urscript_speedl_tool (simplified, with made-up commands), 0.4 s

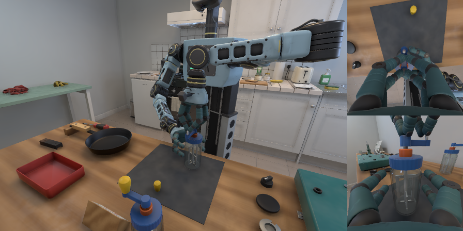R 72 334 513, 42 0 -91, -91 0 -42, 75, tips 19 -45 131, 19 45 131, -19 45 131, -19 -45 131. L 63 237 492, -6 100 -8, -82 0 58, 0, tips 18 7 131, 19 -5 131, -19 -11 130, -19 6 130. Base. Camera 410, 0 37 93, 100 -1 0

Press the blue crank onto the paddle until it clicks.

right: speedl(in_tool([-0.001, 0.002, 0.001, 0.00, 0.00, 0.00]), a=5)
right: rq_move(84)
right: set_thumb([0.000, 0.000, 0.000])
right: set_index([0.000, 0.000, 0.000])
right: set_middle([0.000, 0.000, 0.000])
right: set_ring([0.000, 0.000, 0.000])
left: speedl(in_tool([0.006, 0.000, -0.049, 0.00, 0.00, 0.00]), a=5)
left: rq_move(255)
left: set_thumb([0.000, 0.000, 0.000])
left: set_index([0.000, 0.000, 0.000])
left: set_middle([0.000, 0.000, 0.000])
left: set_ring([0.000, 0.000, 0.000])
set_base([0.000, 0.000, 0.000])
